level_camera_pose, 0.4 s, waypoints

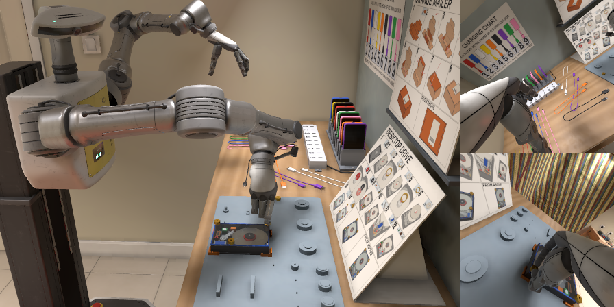R 83 609 1004, -1 100 -3, -12 -4 -99, 1, tips 18 38 123, 19 62 124, 7 49 68, -11 46 60. L -18 327 1559, 0 100 0, -100 0 9, 104, tips 9 10 133, 25 -112 135, 6 -113 135, -11 -113 131. Base. Camera 662, -1 38 92, 100 2 0
R521652501499600497488496401001t500500500i500500500m500500500r500500500 L496582640500600500400500509104t500500500i500500500m500500500r500500500 B500500500

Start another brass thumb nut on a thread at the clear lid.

R521653501496600498410496457000t501513496i502490495 L495582640500600500400500509104
